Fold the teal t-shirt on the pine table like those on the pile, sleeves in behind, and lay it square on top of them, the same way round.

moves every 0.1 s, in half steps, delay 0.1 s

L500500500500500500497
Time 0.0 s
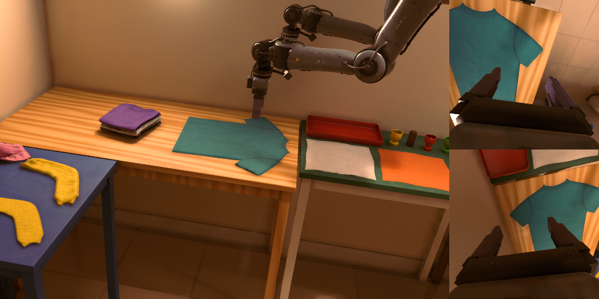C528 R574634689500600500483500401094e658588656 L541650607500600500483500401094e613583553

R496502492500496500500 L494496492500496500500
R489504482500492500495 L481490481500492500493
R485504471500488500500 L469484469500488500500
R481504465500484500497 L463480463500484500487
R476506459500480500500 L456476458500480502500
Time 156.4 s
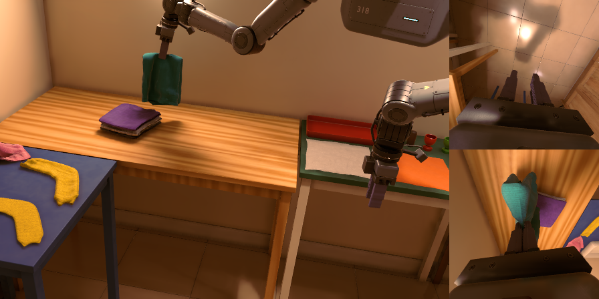C528 R446632688480598502500502400007e528592633 L609655485500600500488500401030e661551446

R457502517498526501500
R459502516498524501500
R461504515500524500500
R466504512500522500500
R470504511498518501500
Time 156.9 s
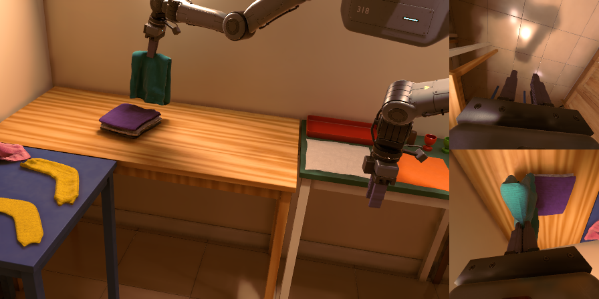C528 R434633693481598506475501403007e519582639 L609655485500600500488500401030e661551446

R473504509498514501500
R479502506500512500500
R488500504
hold
hold
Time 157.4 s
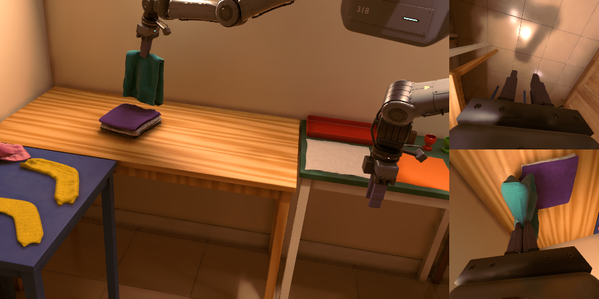C528 R428634695482598507463500407007e513572642 L609655485500600500488500401030e661551446

hold
hold
hold
hold
hold
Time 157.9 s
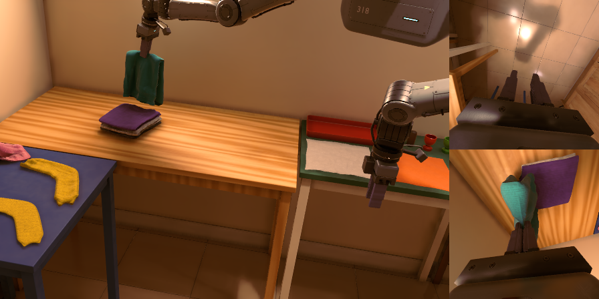C528 R428634695482598507463500407007e513572641 L609655485500600500488500401030e661551446

hold
hold
hold
hold
hold
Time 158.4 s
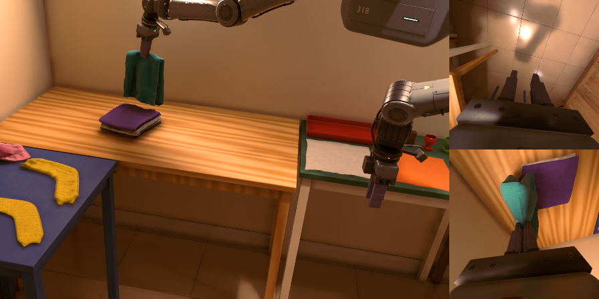C528 R428634695482598507463500407007e513572641 L609655485500600500488500401030e661551446

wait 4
L500504500
R500498500e500510500 L500510500e500510500
Re500520500 L500516500e500518500
Re500524500 L500522500e500522500
Re500526500 L500524500e500524500
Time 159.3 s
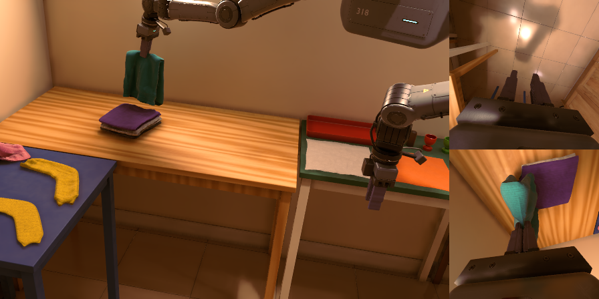C528 R428634695482598507463500407007e513574641 L609657485500600500488500401030e661553446

Re500532500 L500528500e500530500
Re499534503 L500534500e500534500
Re499534503 L500536500e500536500
Re496532502 L500538500e500538500
Re496532502 L500540500e500538500
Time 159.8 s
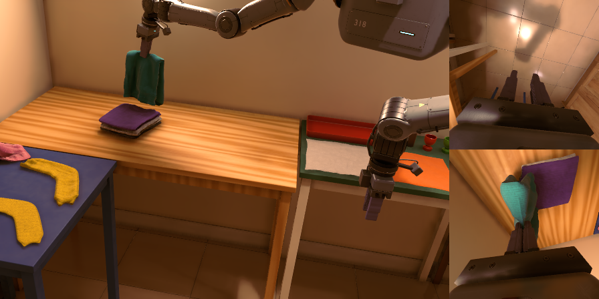C528 R428634695482598508463500407007e514583641 L609666485500600500488500401030e661562446

R498498501e497532504 L500542500e500540500
Re497532504 L500542500e500542500
Re497532504 L500542500e500542500
Re496530504 L500540500e500540500
Re495530503 L500538500e500538500
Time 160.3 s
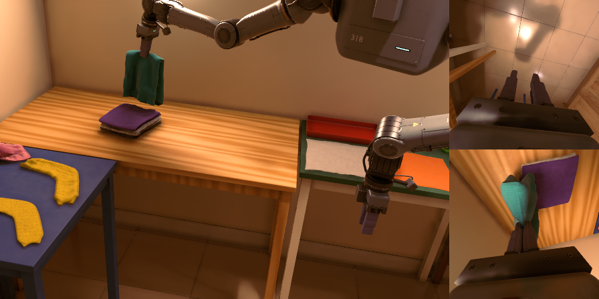C528 R428634695481598508463500407007e513592642 L609678485500600500488500401030e661573446

Re495530503 L500536500e499536498
Re496530504 L500532500e499536498
Re496526504 L500528500e502532499
R501500502e497520504 L500524500e502526499
Re497514504 L500520500e500520500
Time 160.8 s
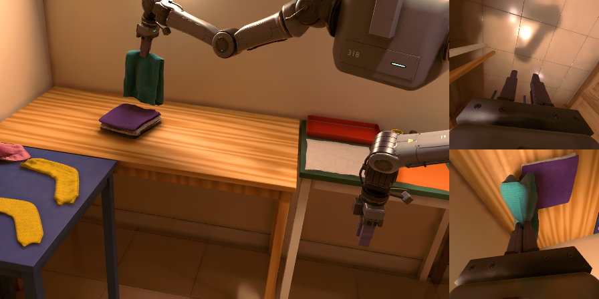C528 R428634695482598508463500407007e512601643 L609687485500600500488500401030e661583446

R500502500 L498514501e500514500
L498508501
L500504500
hold
hold
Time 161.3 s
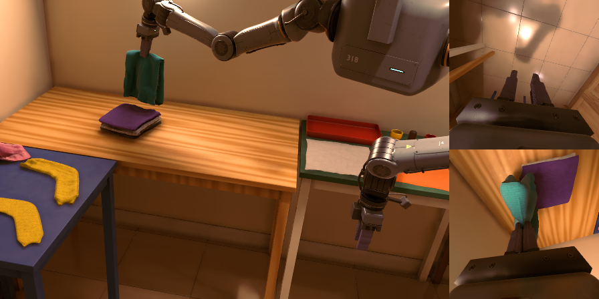C528 R428634695482598508463500407007e511603643 L609690485500600500488500401030e661586446

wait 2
R501504506
R504506513
R506508517502502499500
R506512517504502498500
R504518513504500498500
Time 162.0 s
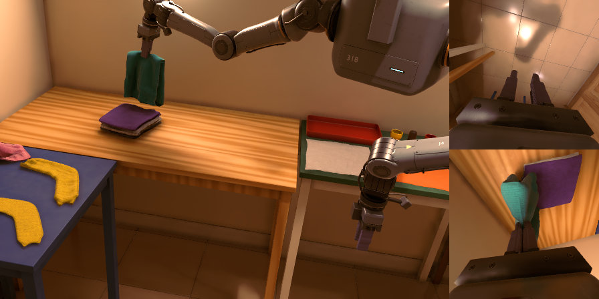C528 R429635697482598508462501407007e512602644 L609690485500600500488500401030e661587446

R503520510
R501526506504500498500
R500530500505500497500
R500530496506500499500
R496524493506500499500
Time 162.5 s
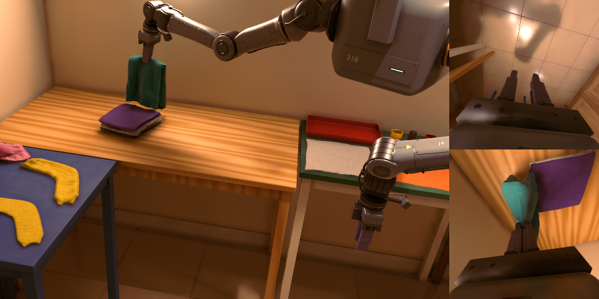C528 R429642700484598511463505407007e513604645 L609690485500600500488500401030e661587446

R492516484505500497500
R488510472505500497500
R485510465508502498500
R486512462507500496500
R486510467507500496500
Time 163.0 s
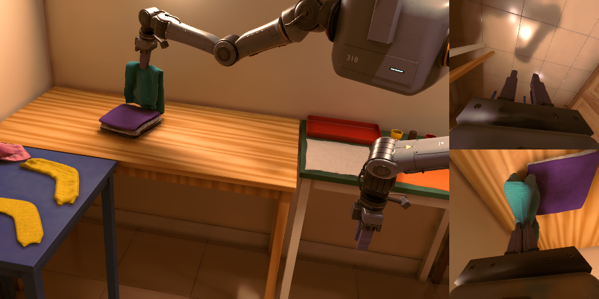C528 R427646694486597518462511408007e514607642 L609690485500600500488500401030e661587446

R488510472508500498500
R489514474508500498500
R491518473505500497500
R490516476505500497500
R490514480505500497500
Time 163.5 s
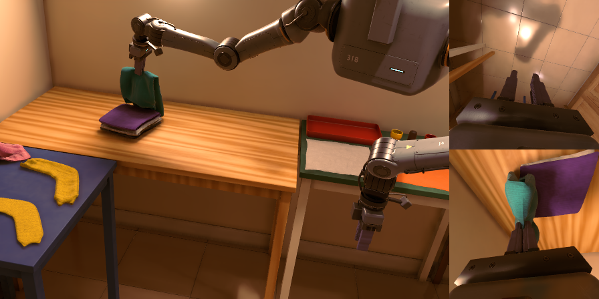C528 R424650686488596524463519409007e513609639 L609690485500600500488500401030e661587446

R491514482505500497500
R495512485504500498500
R496512487504500498500
R496510491
R497504495502500499500
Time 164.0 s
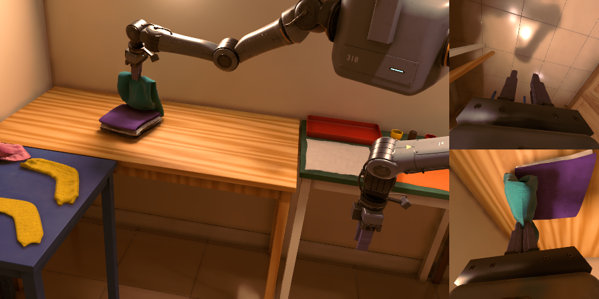C528 R422654681491595529463524410006e512609637 L609690485500600500488500401030e661587446

R499500498
hold
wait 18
L500502500
Re501510502 L500506500e499506498
R500498500 L500512500e500516500
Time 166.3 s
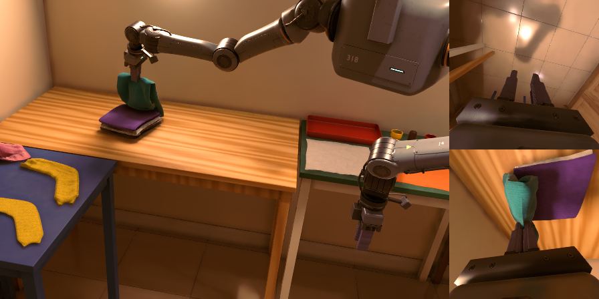C528 R421655680491595529463524410006e512609637 L609691485500600500488500401030e661587446

Re499518503 L500518500e500520500
Re499520503 L500524500e500524500
Re498526505 L500530500e500530500
Re498528505 L500534500e500534500
Re496530506 L500538500e500538500
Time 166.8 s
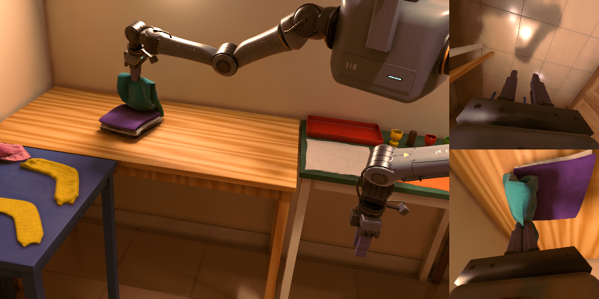C528 R421654680491595529463524410006e512615638 L609697485500600500488500401030e661593446

Re496530504 L498540501e500540500
Re496528504 L500538500e500540500
Re496526504 L500536500e500536500
Re496524504 L500534500e500534500
R500500500e497520504 L500528500e500528500
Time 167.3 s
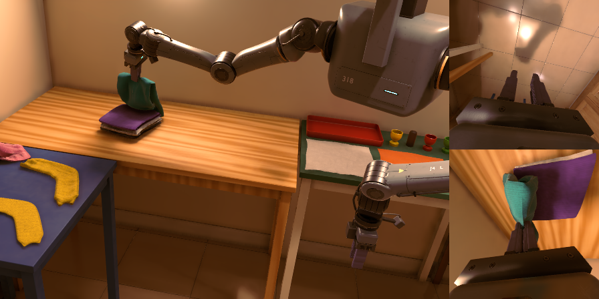C528 R421654680491595530463524410006e511623639 L609707485500600500488500401030e661603446

Re496514502 L500522500e500522500
R500502500 L500518500e500516500
L500510500e500510500
R500500500
hold
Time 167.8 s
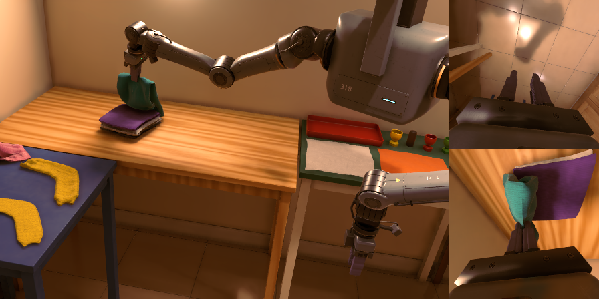C528 R421655680491595530464524410006e510627640 L609713485500600500488500401030e661609446

hold
L500502500
hold
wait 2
R497506495502500499500
R495510489
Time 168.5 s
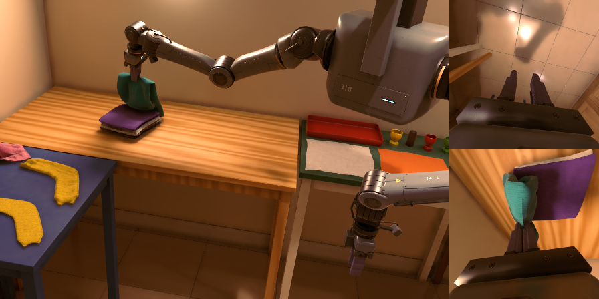C528 R421655680491595530463525410006e510626640 L609713485500600500488500401030e661609446

R495514485504500500500
R493516481506500499500
R492520479505500497500
R491522478505500497500
R490524476508500498500
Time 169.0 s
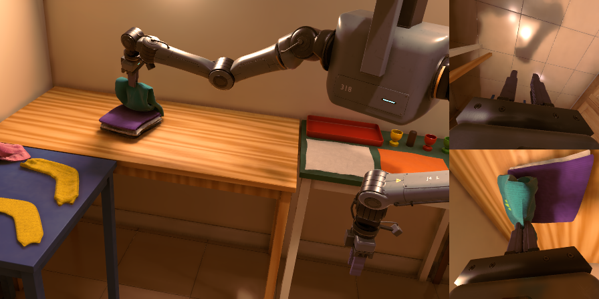C528 R419659675493594534464529411006e510627638 L609713485500600500488500401030e661609446

R488524472508500498500
R488526470505500497500
R488528472505500497500
R488530472507500496500
R489530470508500498500
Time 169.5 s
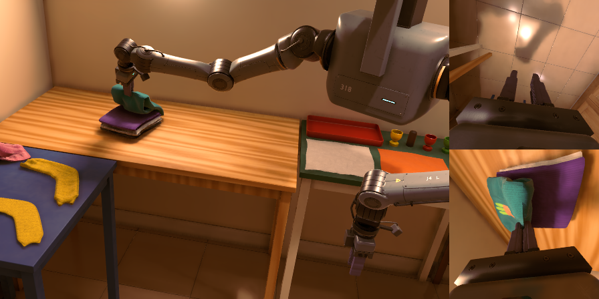C528 R416667668495591540465536414006e508628634 L609713485500600500488500401030e661609446

R488528470506498499500
R488530472505500497500
R489526474505500497500
R489524474505500497500
R489524474
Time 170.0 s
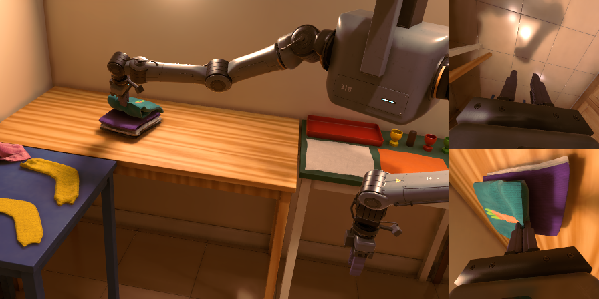C528 R413674660497589546466542416006e505627629 L609713485500600500488500401030e661609446

R489522474502500499500
R491518478
R492516479502500499500
R492514484
R494510487
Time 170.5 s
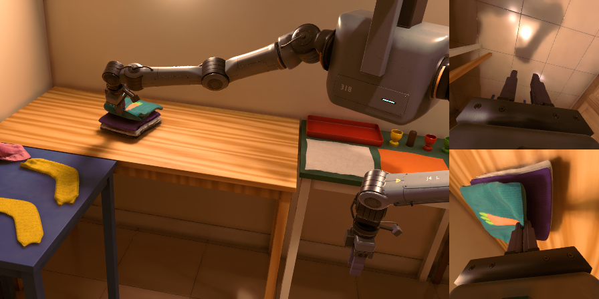C528 R411680654498588548466544417006e502623623 L609713485500600500488500401030e661609446

hold
hold
hold
R499500498
hold
hold
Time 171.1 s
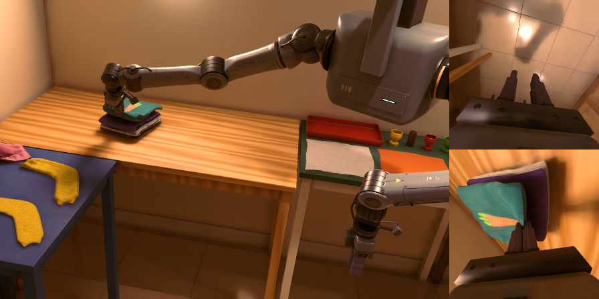C528 R410681652498588548466544417006e501622621 L609713485500600500488500401030e661609446

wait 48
R499502498
R497502495
R497504490
R496504488498500501500
R496504487
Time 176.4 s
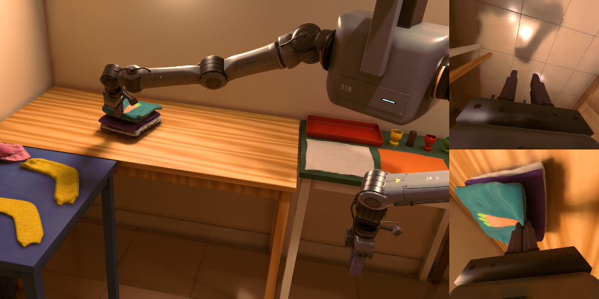C528 R410682651498588547466544417006e500621620 L609713485500600500488500401030e661609446

R494504487498500501500
R494504487498500501500
R494504487496500502500
R496506488
R496504488
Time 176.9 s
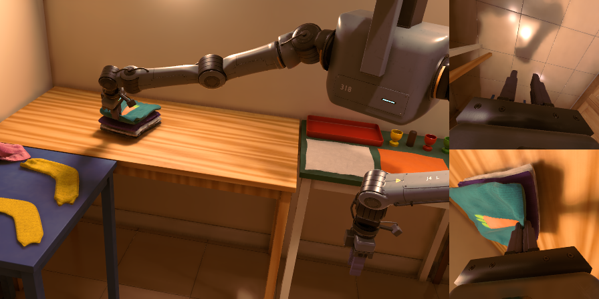C528 R408683648497589545466542416007e499620618 L609713485500600500488500401030e661609446

R496502491498500501500
R496502493
hold
hold
hold
hold
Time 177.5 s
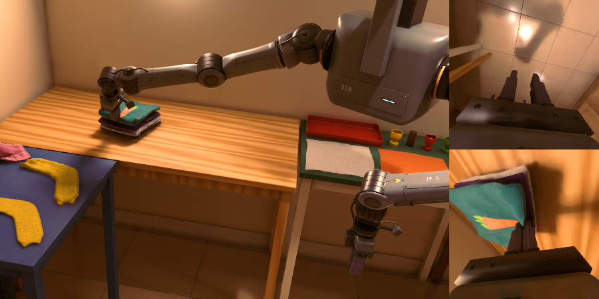C528 R407683646497589545465541416007e498618616 L609713485500600500488500401030e661609446

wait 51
R498502496496500502505
R497502495495500503510
R497502495495500503500
R497500495493500504515
R497500495493500504500
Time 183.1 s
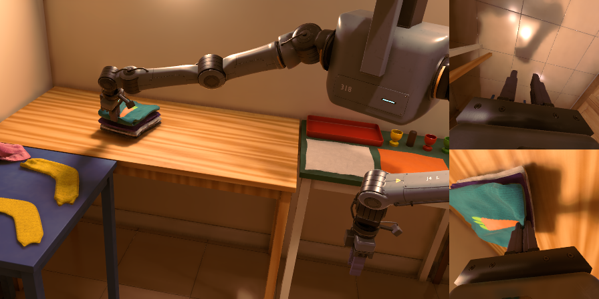C528 R407684645495591542465538414007e499619616 L609713485500600500488500401030e661609446

R500502496493500504508
R497502495492500502500
R497502495494500501505
R497498495495500503500
R499500494495500503500
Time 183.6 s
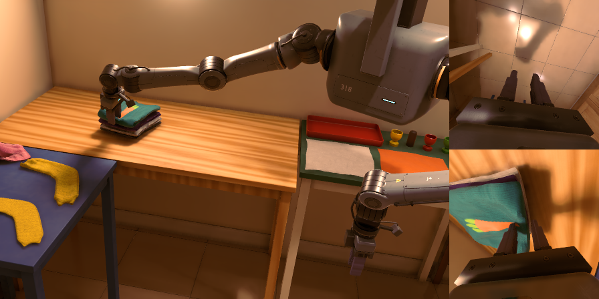C528 R406684644493593536464531412032e500621617 L609713485500600500488500401030e661609446

R501502497496500502500
hold
hold
hold
hold
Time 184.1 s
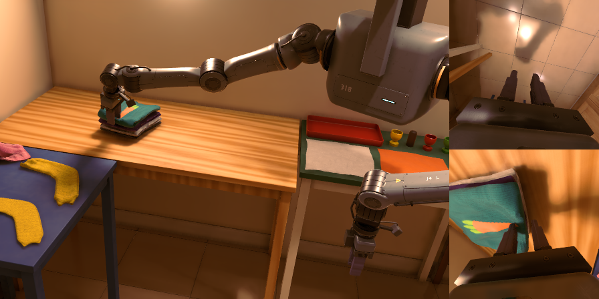C528 R406684643492594533464528411032e501623618 L609713485500600500488500401030e661609446

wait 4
R500494500 L500496500
R500484500e500484500 L500486500e500486500
R500474500e500468500 L500472500e500472500
R497462499e500460500 L498462501e500462500
R500454500e501464502 L498454501e500458500
R500452500e501464502 L500452500e502456499
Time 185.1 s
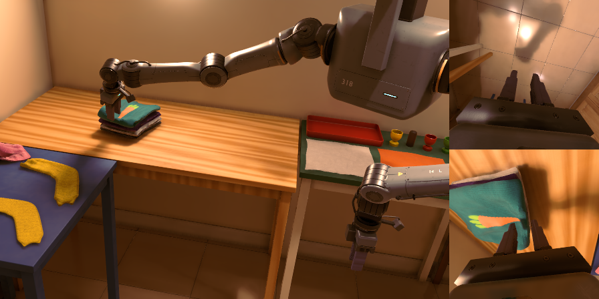C528 R406678643492594533463528411032e500617618 L609707485500600500488500401030e661604446

R500458500e500464500 L502458499e502460499
R500464500e500464500 L502464499e500464500
R500466500e500464500 L500466500e498464501
R500468500e500464500 L498466501e498466501
R500466500e502464499 L499466498e500466500
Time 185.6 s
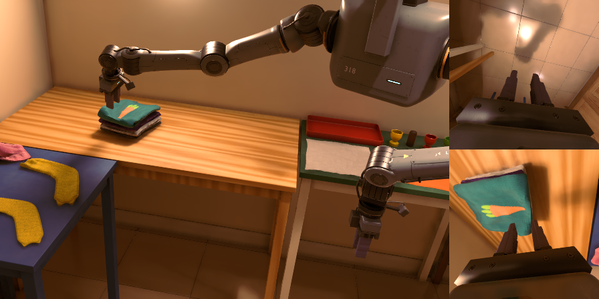C528 R406667643492594533464528411032e501607618 L609696485500600500488500401030e662593446

R500462500e502464499 L500464500e500464500
R502464499e502464499 L500464500e500464500
R502464499e502462499 L500462500e500462500
R500462500e500458500 L500462500e500460500
R498460501e500458500 L500460500e500460500
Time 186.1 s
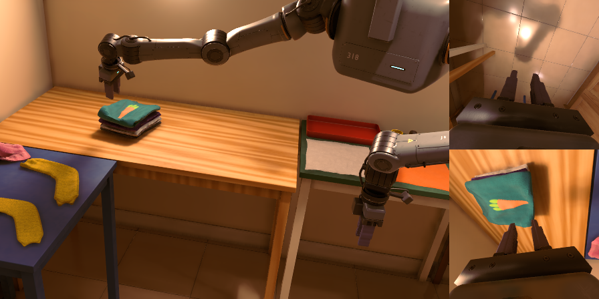C528 R406656643492594533464528411032e501597618 L609685485500600500488500401030e662582446

R500458500e500462500 L500460500e500460500
R500462500e500462500 L500462500e500462500
R500464500e500462500 L500464500e500464500
R500464500e500462500 L500464500e500464500
R500472500e499460498 L500472500e499466503
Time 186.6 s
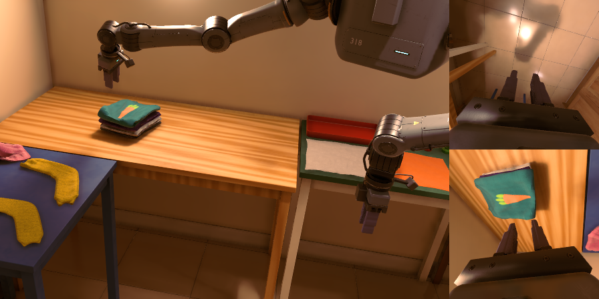C528 R406646643492594533464528411032e501586618 L609675485500600500488500401030e662572446

R500486500e498470496 L500484500e499478503
Re501486497
hold
R500498500
hold
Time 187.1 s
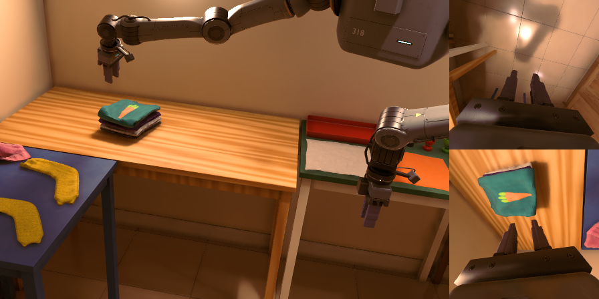C528 R406642643492594533464528411032e500580618 L609671485500600500488500401030e661567446

hold
R495494507497498504518
R490488516496498509500
R487484524494500514500
R486480529493498517500
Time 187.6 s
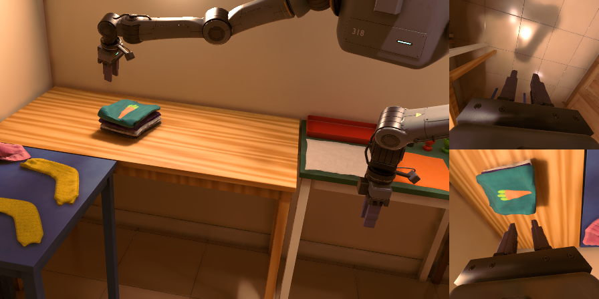C528 R405640645488594531464525410032e501581619 L609671485500600500488500401030e661567446

R483476533493498517500
R479474535492498520500
R478472536490498521500
R480474537492498520500
R481476534494498519500
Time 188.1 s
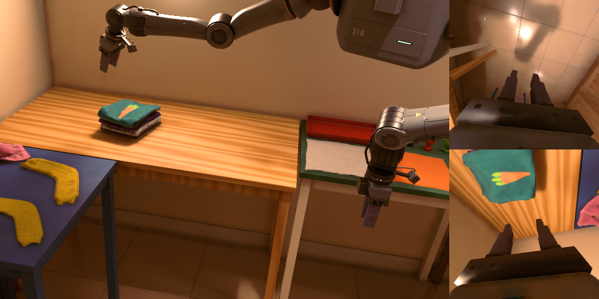C528 R400634654472593523462511408050e505585624 L609671485500600500488500401030e661567446

R484480530493498517500
R486482525494498514500
R489484519496498511500
R496492509498500505500
R499498503
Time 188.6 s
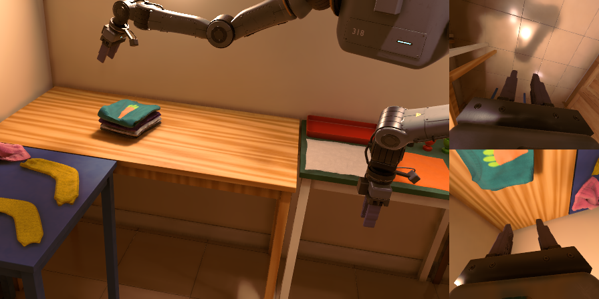C528 R396628661458589517463500407050e506586626 L609671485500600500488500401030e661567446

hold
hold
R500500500
R500506500e502508499 L500506500e500506500
R500518500e502520499 L500518500e500518500
R500530500e502532499 L500530500e500530500
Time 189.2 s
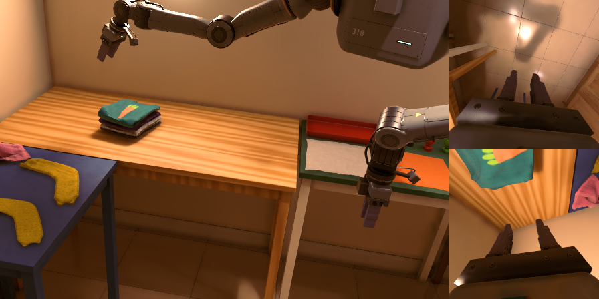C528 R396628662457589517462500407050e506587626 L609671485500600500488500401030e661567446

R500540500e502540499 L500540500e500540500
R500548500e502546499 L500548500e501546502
R500554500e502546499 L500554500e501550502
R500552500e502546499 L502550499e501548502
R500548500e502546499 L502546499e500544500
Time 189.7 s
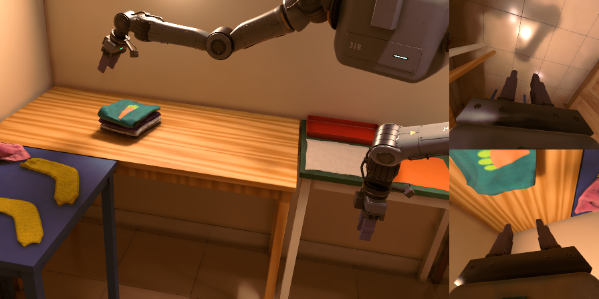C528 R396641662457589517462500407050e506598626 L609683485500600500488500401030e661579446

R500542500e502544499 L500542500e500542500
R500540500e502544499 L500540500e500542500
R500542500e502544499 L500542500e500544500
R500542500e502544499 L500542500e500544500
R500546500e502544499 L500546500e500544500
